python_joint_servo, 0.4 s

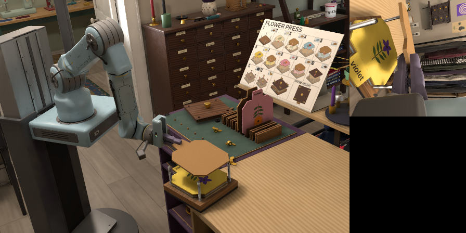R joints 26 55 7 129 18 -102 -61, 596 -157 134, 98 -14 -14, 13 -8 99, 4. Torso joints 569. Base. Camera 1143 -1207 788, -42 80 -42, 90 42 -10
arm.servo_j([0.458, 0.951, 0.119, 2.256, 0.321, -1.773, -1.071])
arm.gripper.move(0.004)
torso.move(0.569)
base.move(0.000, 0.000, 0.000)

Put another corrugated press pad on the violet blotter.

arm.servo_j([0.474, 0.981, 0.122, 2.258, 0.339, -1.845, -1.075])
arm.gripper.move(0.000)
